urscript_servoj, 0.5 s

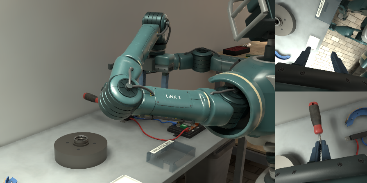R joints 93 -7 -100 48 -112 67 64, 665 54 130, 57 -2 -82, -3 -100 0, 6. L joints 112 64 -68 127 -54 115 -6, 281 249 310, 0 0 -100, -98 -19 0, 60. Torso joints 340. Base. Camera -337 1083 652, 60 -74 -31, -77 -64 2
servoj([1.6185, -0.1220, -1.7393, 0.8314, -1.9575, 1.1649, 1.1096]) # right
rq_move(241) # right
servoj([1.9554, 1.1213, -1.1895, 2.2184, -0.9456, 2.0078, -0.1032]) # left
rq_move(116) # left
set_torso([0.340])
set_base([0.000, 0.000, 0.0000])

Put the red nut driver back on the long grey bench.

servoj([1.5822, -0.1329, -1.7569, 0.8188, -1.9795, 1.1340, 1.1238]) # right
rq_move(255) # right
